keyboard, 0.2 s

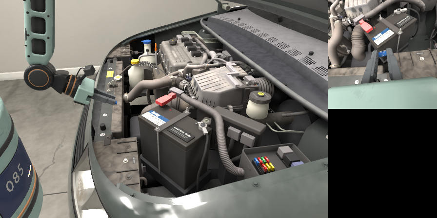R -161 380 652, 84 51 19, 22 1 -98, 18. Camera 1240, -1 53 84, 100 2 0

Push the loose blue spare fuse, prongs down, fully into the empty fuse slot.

> d32 r10 s17 k1 e1 j6 x5
